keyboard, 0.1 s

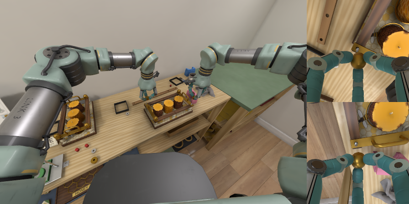R 245 413 453, -2 100 0, 22 1 98, 17, tips 0 -16 147, 16 9 146, -13 8 146. L -45 416 451, -7 99 9, 99 8 -13, 20, tips 0 18 146, 15 -8 146, -15 -9 146. Base. Head -4 45. Camera 552, -1 71 70, 100 1 0

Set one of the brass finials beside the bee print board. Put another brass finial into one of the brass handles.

R> a5 r2 s1 x15 L> a5 s1 x15 B -1 1 0.2
